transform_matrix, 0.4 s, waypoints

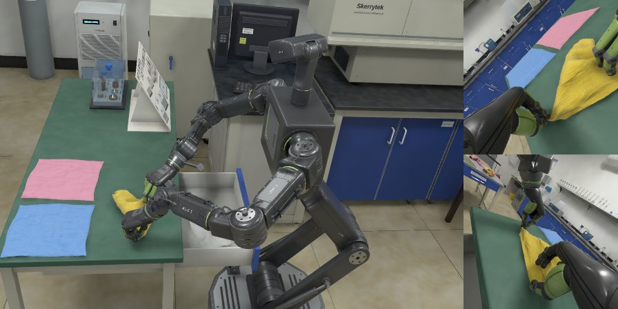R 494 30 824, 25 23 -94, 71 62 34, 30, tips 15 25 125, 24 69 125, 7 71 125, -10 40 66, -21 39 59. L 553 210 826, 1 0 -100, -96 28 -1, 0, tips 13 -41 124, 26 -46 124, 7 -47 126, -10 -43 56, -22 -42 51. Base. Camera 486 1371 1918, -15 -82 -55, -99 12 9
right matrix: -0.659 0.710 0.249 0.494 0.752 0.616 0.234 0.030 0.013 0.342 -0.940 0.824; gripper: 0.030; thumb: 0.015 0.025 0.125; index: 0.024 0.069 0.125; middle: 0.007 0.071 0.125; ring: -0.010 0.040 0.066; little: -0.021 0.039 0.059
left matrix: -0.278 -0.960 0.009 0.553 -0.960 0.278 -0.001 0.210 -0.001 -0.009 -1.000 0.826; gripper: 0.000; thumb: 0.013 -0.041 0.124; index: 0.026 -0.046 0.124; middle: 0.007 -0.047 0.126; ring: -0.010 -0.043 0.056; little: -0.022 -0.042 0.051
base: 0.000 0.000 0.000

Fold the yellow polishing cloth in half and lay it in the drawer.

right matrix: -0.657 0.711 0.249 0.494 0.754 0.615 0.232 0.030 0.012 0.340 -0.940 0.822; gripper: 0.035; thumb: 0.015 0.020 0.125; index: 0.024 0.069 0.126; middle: 0.006 0.068 0.124; little: -0.022 0.039 0.059
left matrix: -0.278 -0.960 0.009 0.554 -0.960 0.278 -0.001 0.215 -0.001 -0.009 -1.000 0.826; thumb: 0.019 -0.070 0.110; index: 0.018 -0.033 0.118; middle: 0.004 -0.033 0.117
